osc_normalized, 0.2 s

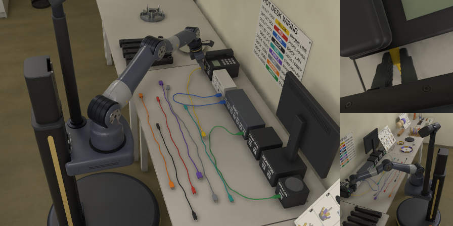R 644 429 39, 32 0 -95, -2 -100 0, 14. Base. Camera -38 -1305 1280, 21 73 -65, 96 -26 2

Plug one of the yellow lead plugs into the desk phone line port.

[0.029, -0.002, 0.004, 0.000, 0.000, 0.000, 1.00, 0.000, 0.000, 0.000]
